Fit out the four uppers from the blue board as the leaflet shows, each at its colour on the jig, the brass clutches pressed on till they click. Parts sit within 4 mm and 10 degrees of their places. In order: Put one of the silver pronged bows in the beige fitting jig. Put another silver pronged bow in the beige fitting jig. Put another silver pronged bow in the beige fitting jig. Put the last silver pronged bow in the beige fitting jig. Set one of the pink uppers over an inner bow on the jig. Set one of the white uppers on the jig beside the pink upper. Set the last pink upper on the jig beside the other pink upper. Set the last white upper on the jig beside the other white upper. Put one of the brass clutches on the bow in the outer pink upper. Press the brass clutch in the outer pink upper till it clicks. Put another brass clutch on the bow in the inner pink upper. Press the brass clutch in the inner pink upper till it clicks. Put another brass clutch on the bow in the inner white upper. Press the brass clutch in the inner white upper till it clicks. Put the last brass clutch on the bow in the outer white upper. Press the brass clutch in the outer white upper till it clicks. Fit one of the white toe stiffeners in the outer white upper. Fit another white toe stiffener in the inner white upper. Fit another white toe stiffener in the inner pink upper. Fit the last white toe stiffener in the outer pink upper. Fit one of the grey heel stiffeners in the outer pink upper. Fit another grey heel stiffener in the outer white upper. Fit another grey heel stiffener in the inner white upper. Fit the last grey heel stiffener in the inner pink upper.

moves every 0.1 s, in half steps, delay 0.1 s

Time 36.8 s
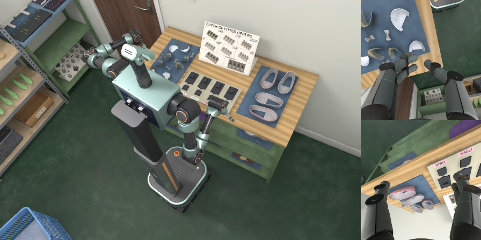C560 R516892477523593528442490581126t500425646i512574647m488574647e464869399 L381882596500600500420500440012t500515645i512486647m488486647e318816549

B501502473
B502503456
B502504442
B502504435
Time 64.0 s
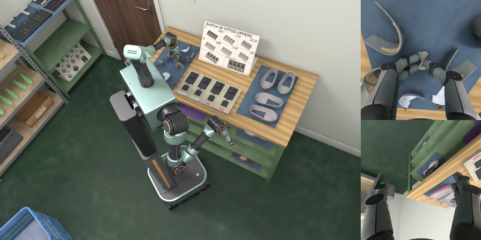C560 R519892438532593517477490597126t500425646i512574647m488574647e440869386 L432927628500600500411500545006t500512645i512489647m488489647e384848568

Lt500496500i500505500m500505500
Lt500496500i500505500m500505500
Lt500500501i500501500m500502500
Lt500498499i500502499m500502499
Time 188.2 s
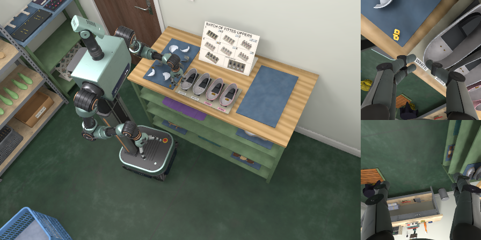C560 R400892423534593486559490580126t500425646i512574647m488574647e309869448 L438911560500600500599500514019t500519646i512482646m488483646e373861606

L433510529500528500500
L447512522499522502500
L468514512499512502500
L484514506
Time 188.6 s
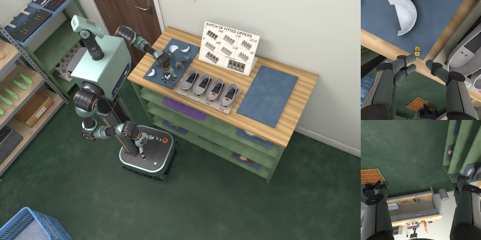C560 R400892423534593486559490580126t500425646i512574647m488574647e309869448 L423913567500600500600500492019t500519646i512482646m488483646e365848621

L495508502500502500500
L497502501
hold
hold
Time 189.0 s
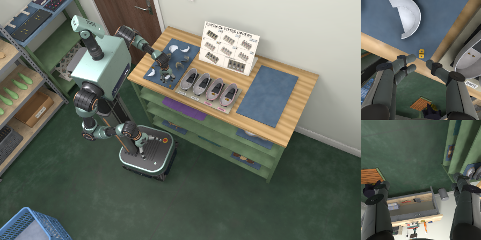C560 R400892423534593486559490580126t500425646i512574647m488574647e309869448 L421915568500600500599500489019t500519646i512482646m488483646e363847622

hold
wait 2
L501500498
hold
hold
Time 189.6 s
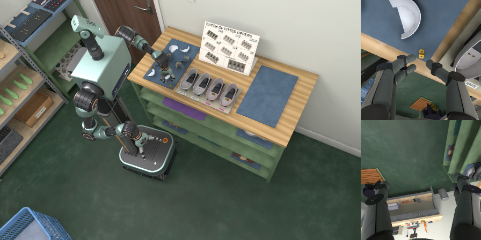C560 R400892423534593486559490580126t500425646i512574647m488574647e309869448 L421916568500600500599500490019t500519646i512482646m488483646e363847621

hold
L498506499
L499516497
L501532498
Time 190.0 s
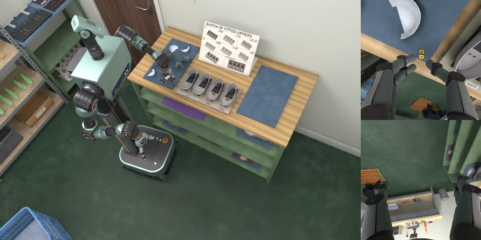C560 R400892423534593486559490580126t500425646i512574647m488574647e309869448 L421917568500600500599500490019t500519646i512482646m488483646e363848621

L500542500
L498540499
L498534499
L500524500501500498500
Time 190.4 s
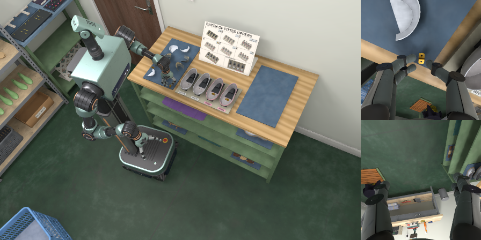C560 R400892423534593486559490580126t500425646i512574647m488574647e309869448 L421925567500600500599500490019t500519646i512482646m488483646e358853614

L500516500
L500508500
hold
hold
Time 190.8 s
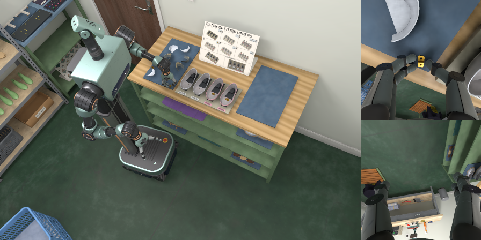C560 R400892423534593486559490580126t500425646i512574647m488574647e309869448 L421928567501600500599499490018t500518645i512482646m488483646e356854611

Lt500496500i500503500m500503500
Lt500495500i500504500m500504500
Li500504500
Lt500495500i500504500m500504500
Lt500495500i500504500m500504500
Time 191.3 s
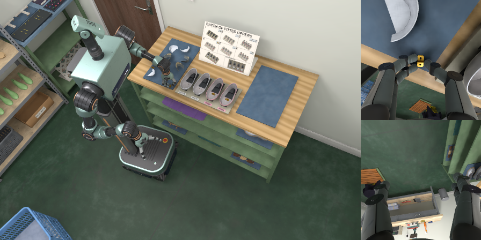C560 R400892423534593486559490580126t500425646i512574647m488574647e309869448 L422928567501600500599499490011t500515646i512486646m488486646e356854611

Lt500495500i500504500m500504500
Lt500497500i500504500m500504500
Lt500500499i500505500m500504500
Lm500504500
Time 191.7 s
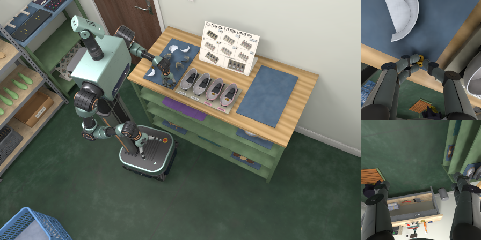C560 R400892423534593486559490580126t500425646i512574647m488574647e309869448 L421927567501600500599499489005t500512646i512490646m488490646e356854611

L497502501t500500499i500499500m500505500
Lt500498500i500501500m500501500
Lt500494498i500502499m500502499
Lt500493497i500504498m500503498
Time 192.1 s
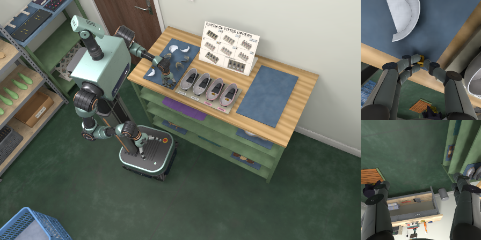C560 R399892423534593486559490580126t500425646i512574647m488574647e309869448 L421927567501600500599499490004t500513646i512491646m488492647e356854611

hold
Lt500495498i500505498m500504498
Lt500496499m500505498
hold
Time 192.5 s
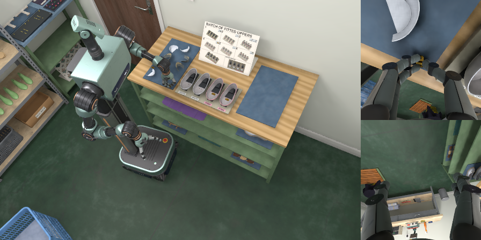C560 R400892423534593486559490580126t500425646i512574647m488574647e309869448 L421928567501600500599500490003t500511644i512491646m488491646e356854611

L497500501
L497490501
L500476500
L508454497500496500500
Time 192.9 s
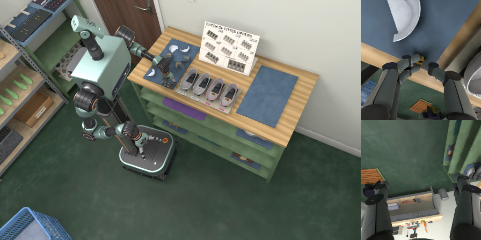C560 R400892423534593486559490580126t500425646i512574647m488574647e309869448 L421926567500600500599500490003t500511645i512491646m488491647e356854611

L519436495499488502500
L545432487497476503500
L572440481494462504500
L596460475493450506500
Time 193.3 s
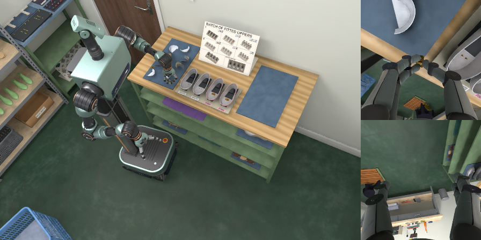C560 R399892423534593486559490580126t500425646i512574647m488574647e309869448 L428914566500600498600501502003t500511645i512491646m488491647e366851618

L609482471494444508500
L616492466494438508500
L618496464494436508500
L615498467496438509500
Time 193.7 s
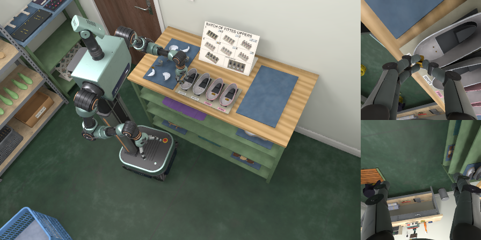C560 R400892423534593486559490580126t500425646i512574647m488574647e309869448 L451910559495600493590508543003t500511645i512491646m488491647e384859608

L610500469496442509500
L594504474496450509500
L581510479499456508500
L562516483499466506500
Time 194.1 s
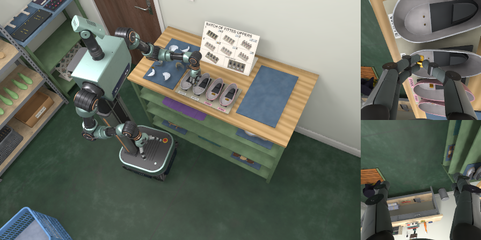C560 R400892422534593486559490580126t500425646i512574647m488574647e309869448 L473911553491599487565516574003t500511645i512491646m488491647e403864591

L543522486498476504500
L525522493500486500500
L510516498501494498500
L502508501501498498500
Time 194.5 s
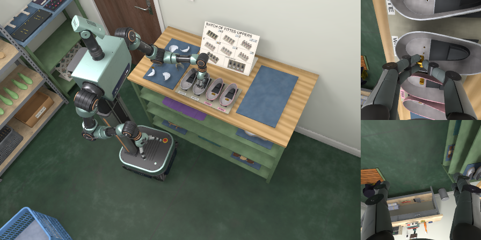C560 R400892422534593486559490580126t500425646i512574647m488574647e309869448 L482916551490598485552518584003t500511645i512491646m488491647e411863582

Lt500497500i500506498m500506498
hold
hold
hold
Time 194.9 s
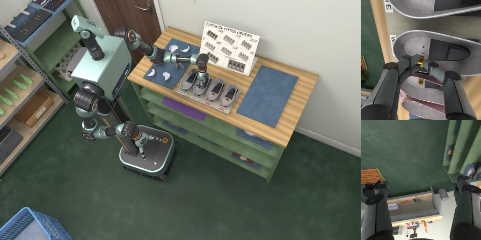C560 R400892423534593486559490580126t500425646i512574647m488574647e309869448 L482917551491598485552517584003t500512646i512491647m488492647e411863582

hold
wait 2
L496498500
hold
hold
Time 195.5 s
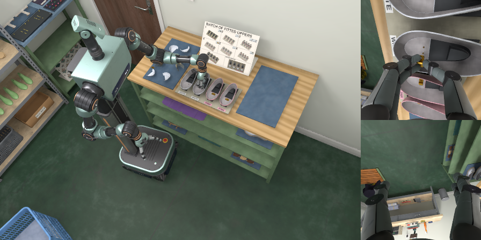C560 R400892423534593486559490580126t500425646i512574647m488574647e309869448 L482917551491598485552517584003t500512646i512491647m488492647e411863582

hold
L493502506499502502500
L487506510
L482514512497504501500
L483520510497504501500
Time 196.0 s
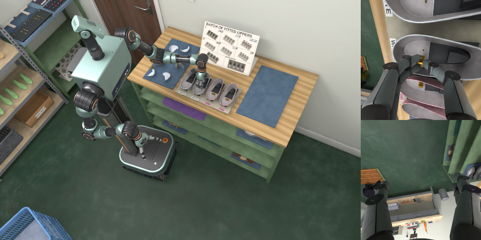C560 R400892422534593486559490580126t500425646i512574647m488574647e309869448 L480918552490598485553518583003t500512646i512491647m488492647e410863583

L489520506
L497516503
L498514499
L498510499
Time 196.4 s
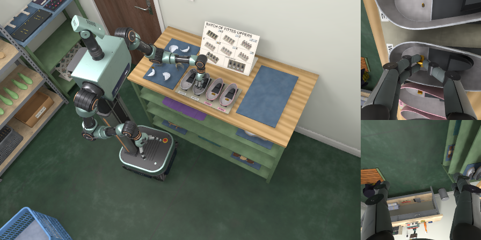C560 R400892423534593486559490580126t500425646i512574647m488574647e309869448 L479922553489598484554519582003t500512646i512491647m488492647e409863584

hold
L497500501
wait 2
Lt500498499i500503499m500503499
Lt500501500i500501500m500501500
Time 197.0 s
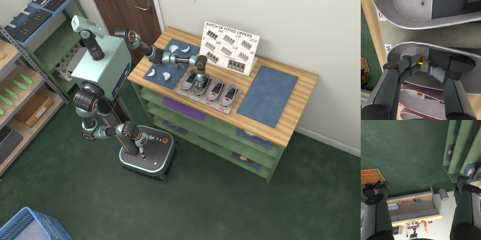C560 R400892423534593486559490580126t500425646i512574647m488574647e309869448 L479923553489598484554519582003t500512646i512491647m488492647e409863584

L498496499t500502500i500498500m500498500
Lt500503500i500497500m500497500
Lt500504500i500496500m500496500
Lt500505500i500493500m500492500
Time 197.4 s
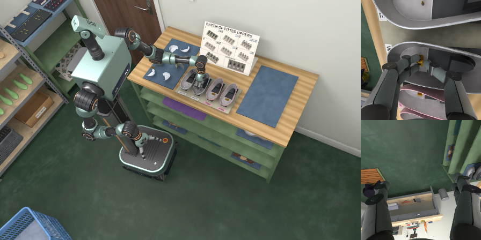C560 R400892423534593486559490580126t500425646i512574647m488574647e309869448 L479923553489598484554519582007t500514646i512489647m488490647e409863584

Lm500494500
hold
hold
hold
L497496501503500499500
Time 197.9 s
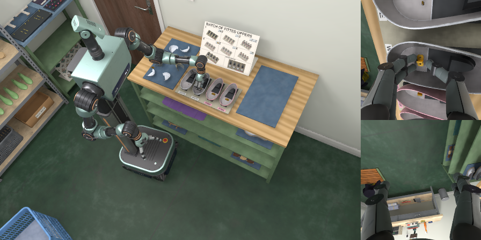C560 R400892423534593486559490580126t500425646i512574647m488574647e309869448 L479923553489598484554519582018t500518646i512483647m488483647e409863584

L498490499507500494500
L495484496513500490500
L491482490519500487500
L484484482518500488500
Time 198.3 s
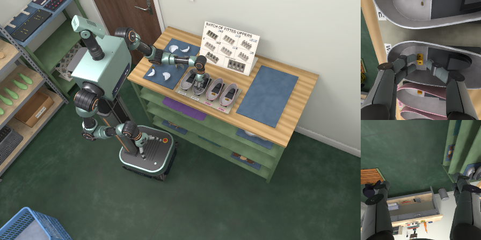C560 R400892423534593486559490580126t500425646i512574647m488574647e309869448 L479922553492599489554513583018t500518646i512483647m488483647e407864583

L478492475515500491500
L481502479510500493500
L488514488
L495520498
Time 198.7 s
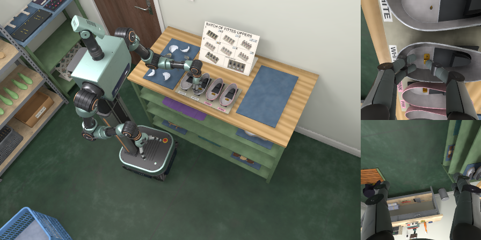C560 R400892422534593486559490580126t500425646i512574647m488574647e309869448 L475920549499600500555500584018t500518646i512483647m488483647e401868576

L495526502
L494532504
L490538502
L490540502
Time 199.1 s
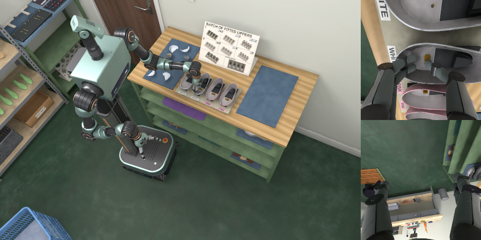C560 R399892423534593486559490580126t500425646i512574647m488574647e309869448 L476922549502600501555498584016t500516644i512483647m488483647e401868576

Lt500504503
Lt500505504
Lt500506505
Lt500507505
L487530499t500508506
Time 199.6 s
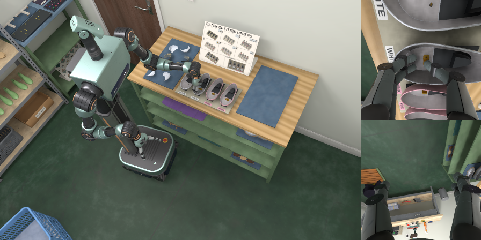C560 R399892422534593486559490580126t500425646i512574647m488574647e309869448 L476922549503600502555496584014t500514643i512483647m488483647e400868575

L491518496
L493506497t500508506
L497496497t500508504
L498486499t500509503i500498500m500498500
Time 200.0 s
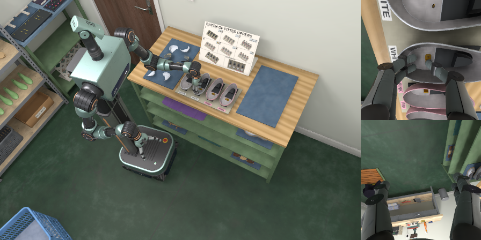C560 R399893422534593486559490580126t500425646i512574647m488574647e309869448 L475921548501600501555498584018t500519647i512483647m488483647e400869575

L499478502t500508501
L488466508499506502500t500500499
L470454518498514504500t500495497
L445458535498526505500
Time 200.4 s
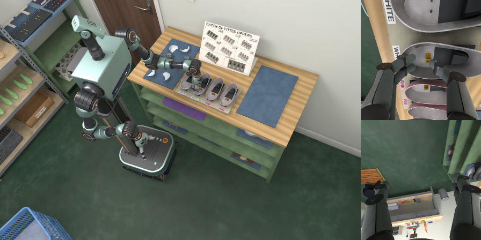C560 R400892422534593486559490580126t500425646i512574647m488574647e309869448 L474916549499600501557500582026t500525648i512481647m488481647e401868577

L426472550497538507500
L407484564499548508500
L400492568496552509500
L397498571495554511500
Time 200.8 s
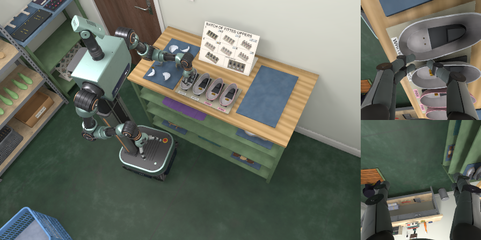C560 R400892423534593486559490580126t500425646i512574647m488574647e309869448 L458910560495600500578504562022t500521646i512481647m488481647e393865594

L397500571493556510500
L402504564493552510500
L415508554494544508500
L431514544495536507500
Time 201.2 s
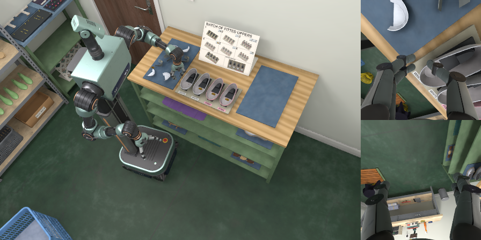C560 R400892423534593486559490580126t500425646i512574647m488574647e309869448 L437911574488599499595512528022t500521646i512481647m488481647e384846623

L446520533495526507500
L467522520496516505500
L482522512497510501500
L492516503
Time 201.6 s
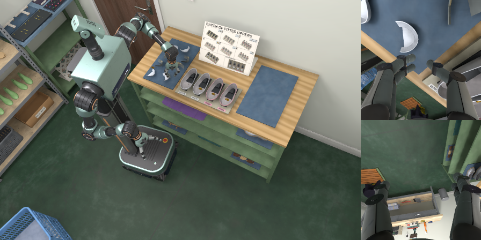C560 R400892423534593486559490580126t500425646i512574647m488574647e309869448 L427915581484599499598516510022t500521646i512481647m488481647e385829634

hold
hold
hold
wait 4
R498494499 L500494500
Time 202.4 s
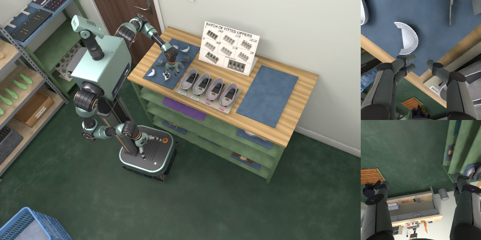C560 R400892423534593486559490580126t500425646i512574647m488574647e309869448 L426917581484599498598516509022t500521646i512481647m488481647e383831634

R498482499e500482500 L500482500e499486497
R498466499e499464502 L498466499e495472496
R498458499e497454501 L498458499e495464496
R496464498e499462502 L498462499e496466498
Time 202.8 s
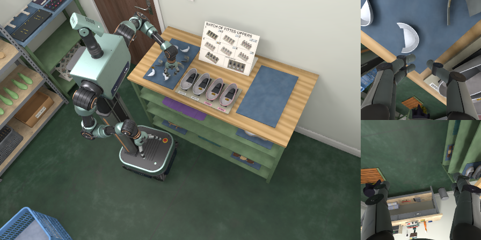C560 R400887423534593486559490580126t500425646i512574647m488574647e309866448 L427912581484599499598516509022t500521646i512481647m488481647e383828634

R498480499e500478500 L498478499e498480499
hold
hold
R498498499
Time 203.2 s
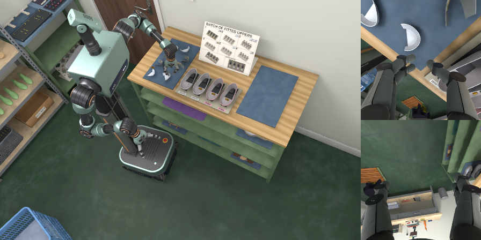C560 R400884423534593486559490580126t500425646i512574647m488574647e309860449 L427909581485599498598516509022t500521646i512481647m488481647e382823634

hold
hold
B494501505
B482502516
B466502530
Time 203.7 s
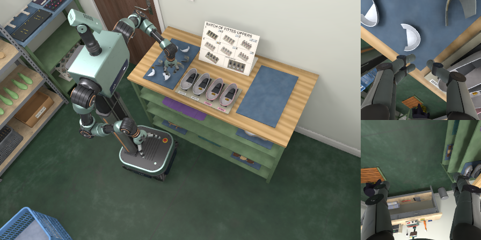C560 R400884423534593487559490580126t500425646i512574647m488574647e309860449 L426909581484599499598516510022t500521646i512481647m488481647e381823634

B453503541
B449503544
B455503540
B468502529
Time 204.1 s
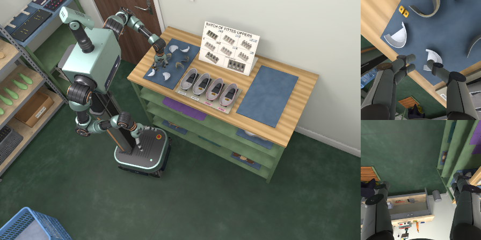C560 R393883438535593490550490586126t500425646i512574647m488574647e299860453 L402909598485599497597516520022t500521646i512481647m488481647e353822646

B484501515
hold
hold
hold
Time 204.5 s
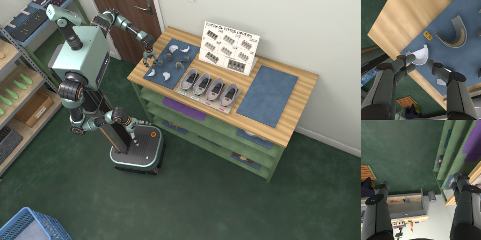C560 R388883444536593492545490589126t500425646i512574647m488574647e296861454 L388908605486599496596515525022t500521646i512481647m488481647e337824649

hold
L485496505
hold
hold
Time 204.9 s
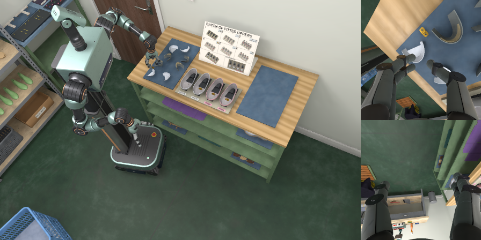C560 R390884444536593492545490589126t500425646i512574647m488574647e296860454 L390909604485599496595516525022t500521646i512481647m488481647e338822649

hold
hold
hold
L502506501
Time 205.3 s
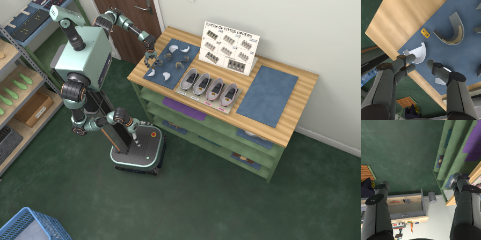C560 R389884444536593492545490589126t500425646i512574647m488574647e296860455 L390908604485599496595516525022t500521646i512481647m488481647e338823649

L506516502
L509530501
L507542500
L503552499
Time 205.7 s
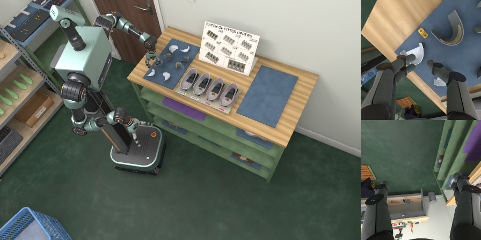C560 R389884444536593492545490589126t500425646i512574647m488574647e296861455 L391912605485599496595516525022t500521646i512481647m488481647e336829645

L497552498
L492542497
L492532497
L494522498
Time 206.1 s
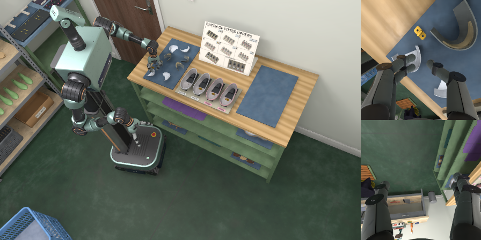C560 R389884444536593492545490589126t500425646i512574647m488574647e296861455 L391923604485599496595516525022t500521646i512481647m488481647e331840636

L497514498
L498508499
L498502499
hold
